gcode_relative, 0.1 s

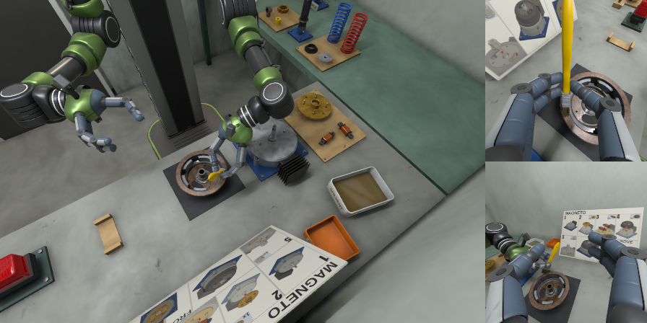R 498 -260 261, 91 41 0, 41 -91 0, 65, tips 0 -42 145, 12 41 146, -12 41 146. L 614 -104 96, 43 -70 -57, -85 -53 0, 5, tips 0 12 145, 12 -11 146, -12 -11 145. Base. Camera 884 -219 665, -40 28 -87, 54 84 1

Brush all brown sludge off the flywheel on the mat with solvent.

T1 G91 G1 X0.0 Y0.0 Z0.0 A0.0 B0.0 C0.0 S65.4
T2 G91 G1 X0.7 Y-14.0 Z-0.2 A0.0 B0.0 C0.0 S0.0
